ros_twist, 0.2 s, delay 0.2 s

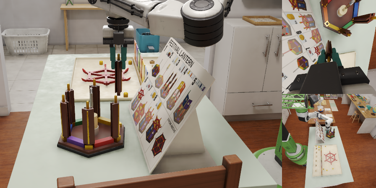R 669 23 200, 0 0 -100, 100 -6 0, 22. Base. Camera 767 1096 557, -15 -91 -39, -99 15 2

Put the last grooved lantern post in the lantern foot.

twist: {linear: {x: 0.021, y: 0.144, z: -0.053}, angular: {x: 0.01, y: -0.03, z: 0.72}}
gripper: {position: 0.000}
cmd_vel: {linear: {x: 0.000, y: 0.000}, angular: {z: 0.00}}
